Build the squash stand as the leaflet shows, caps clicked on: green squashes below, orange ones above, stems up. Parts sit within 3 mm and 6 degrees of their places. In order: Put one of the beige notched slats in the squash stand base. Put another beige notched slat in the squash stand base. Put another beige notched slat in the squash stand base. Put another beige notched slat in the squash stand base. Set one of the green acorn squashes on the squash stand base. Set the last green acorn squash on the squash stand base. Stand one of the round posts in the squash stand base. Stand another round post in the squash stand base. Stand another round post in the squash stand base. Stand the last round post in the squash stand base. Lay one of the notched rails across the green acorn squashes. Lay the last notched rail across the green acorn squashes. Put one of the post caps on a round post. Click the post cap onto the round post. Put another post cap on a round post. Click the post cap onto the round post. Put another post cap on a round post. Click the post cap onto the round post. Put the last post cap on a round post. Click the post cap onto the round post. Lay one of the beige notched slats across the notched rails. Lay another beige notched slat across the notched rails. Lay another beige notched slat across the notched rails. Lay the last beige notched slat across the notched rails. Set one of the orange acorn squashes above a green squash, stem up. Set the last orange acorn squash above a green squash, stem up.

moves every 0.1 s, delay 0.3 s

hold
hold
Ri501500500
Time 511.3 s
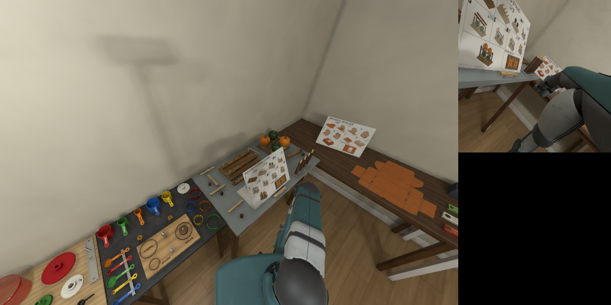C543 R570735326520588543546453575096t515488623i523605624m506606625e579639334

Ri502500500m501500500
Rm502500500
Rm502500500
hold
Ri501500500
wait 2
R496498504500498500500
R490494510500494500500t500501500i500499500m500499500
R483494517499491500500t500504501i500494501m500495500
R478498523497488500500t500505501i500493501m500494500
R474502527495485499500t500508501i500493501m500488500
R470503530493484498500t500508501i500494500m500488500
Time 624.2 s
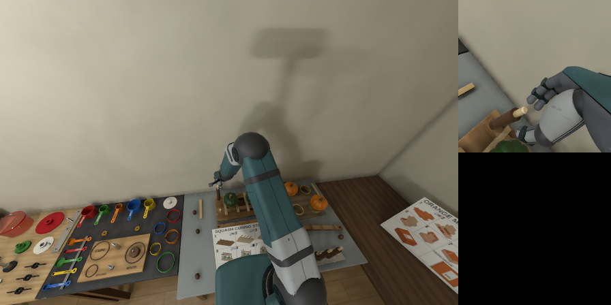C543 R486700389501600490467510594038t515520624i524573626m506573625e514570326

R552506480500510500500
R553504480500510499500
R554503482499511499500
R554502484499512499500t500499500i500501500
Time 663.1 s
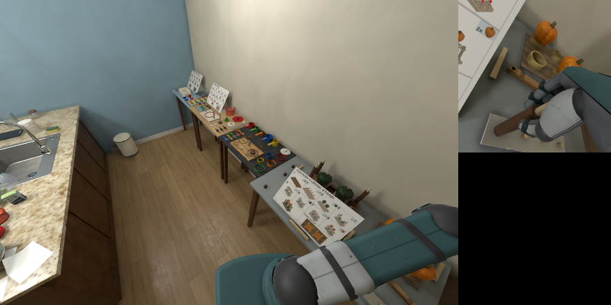C543 R651727293500600500597500524017t516530624i524561625m506562626e616587281

R499499500t500516495m500491496
R499494500
R500488501t501517495
R500484501m499490496
R500482501t501518495i499493498
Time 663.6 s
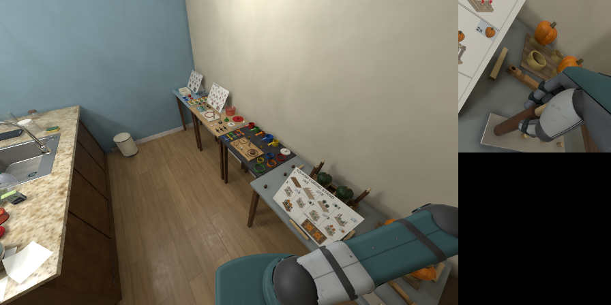C543 R651727293500600500597500524016t516530624i524561625m507562626e616587281

R503481503499499501500
R510481508499498501500
R520487518499497502500t500518494i498492497
R529492527499495503500m500489495
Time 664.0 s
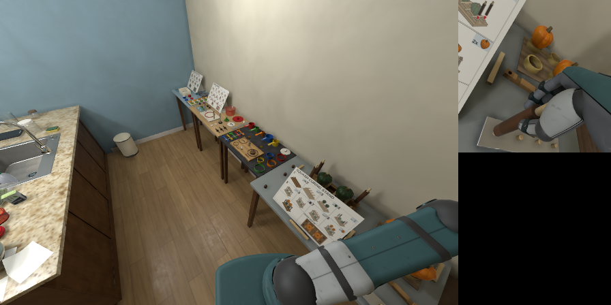C543 R651720294500600500597500525016t516530624i524561625m506562626e613581280

R534492533499495503500
R537489536499495503500
R537488537499495503500
R536487538499495502500
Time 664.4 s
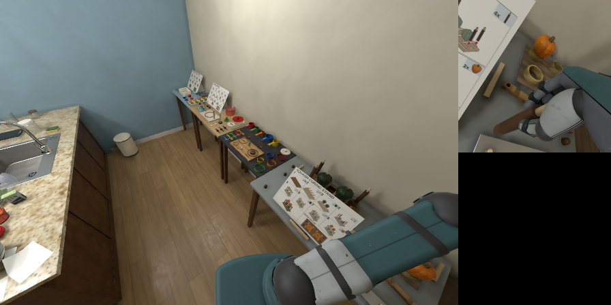C543 R659716300497600499596503529016t516530624i524560625m506562626e611577282

R534488540499495501500
R532489542500495501500
R527491544500495500500
R524492547501494498500
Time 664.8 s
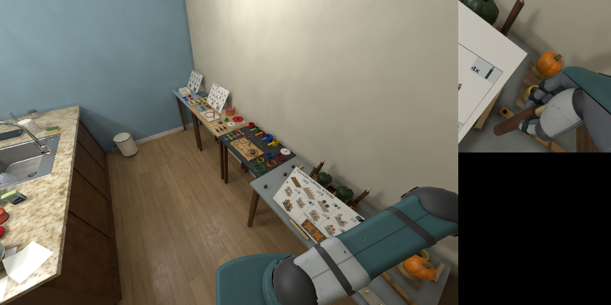C543 R676710317493600496593508537016t516530624i524560625m507562626e611580288

R520495550501494497500
R517498550502494497500
R515501551503494496500
R515502551503495496500
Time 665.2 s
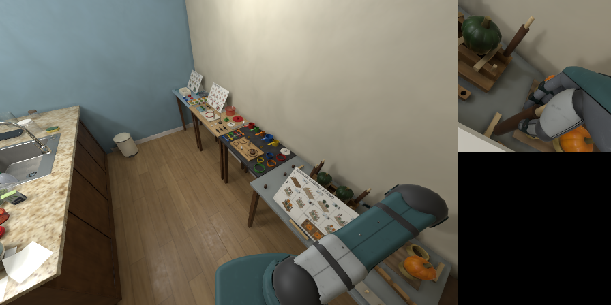C543 R688707336493600496589508544016t516530624i524560625m507562626e611588295

R517499549503496496500
R518495545503497497500
R515497535502498498500
R511502523
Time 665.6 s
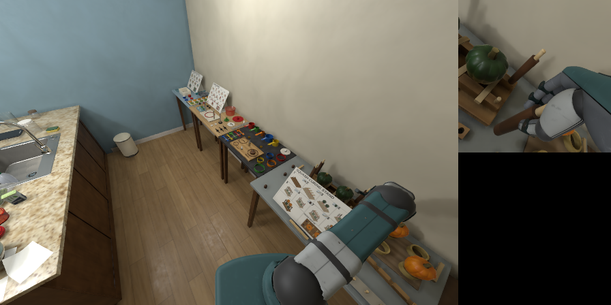C543 R695707357497600498586503551016t516530624i524560625m507562626e612600303

R505503511501499499500
hold
hold
hold
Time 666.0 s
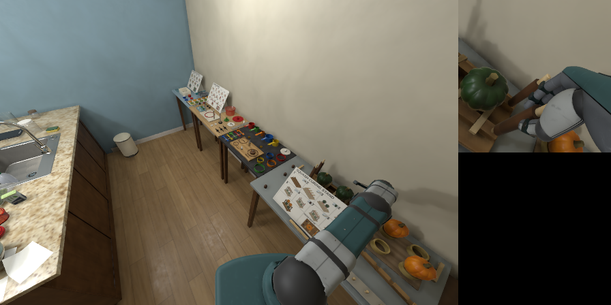C543 R701707370499600500584501554016t516530624i524560625m507562626e611617307

R500501501500499499500
R500504501499498499500
R500505501498497499500
R500505501
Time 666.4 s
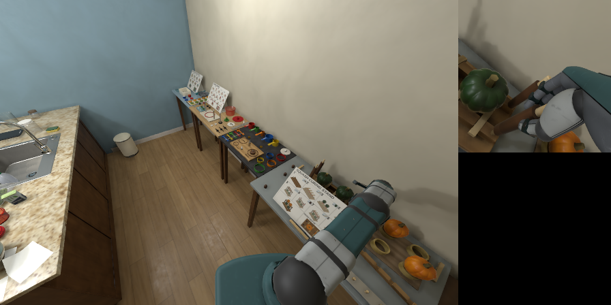C543 R701707371500600500584500554016t516530624i524560625m507562626e611618308

R500505500
R500506500
R500505500
R499505500
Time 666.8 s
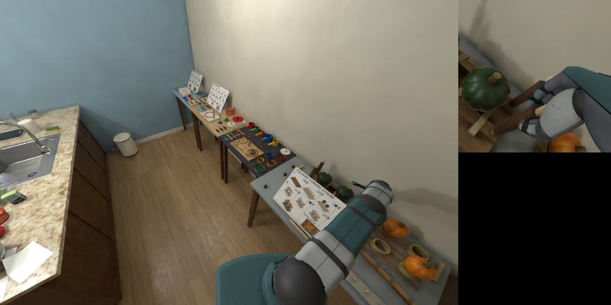C543 R701709371501600498582500557016t516530624i524560625m507562626e611621308

R499505500
R500506500
R500505500
R500505500
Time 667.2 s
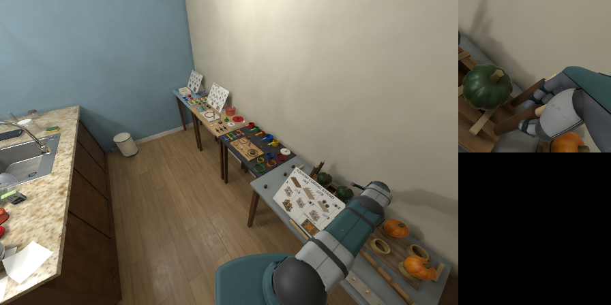C543 R701711371501600498582500557016t516530624i524560625m507562626e611623308

R500505500
R500505500
R500505500
R500506500
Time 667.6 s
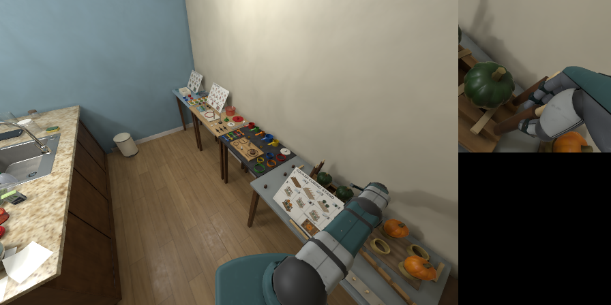C543 R701714371501600498582500557016t516530624i524560625m507562626e611625308

R500504500
R500502500
hold
hold
